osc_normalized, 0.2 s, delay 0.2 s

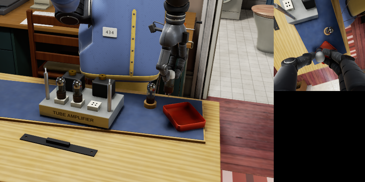R 647 172 192, -1 0 -100, -83 56 1, 18, tips 0 -22 176, 15 18 177, -15 21 178. Camera 1725 33 725, -87 3 -49, 1 100 5

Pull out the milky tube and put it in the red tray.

[-0.012, 0.112, -0.139, 0.008, 0.001, -0.036, 0.95, 0.000, 0.000, 0.000, 0.000, 0.000, 0.000, 0.000, 0.000, 0.000]
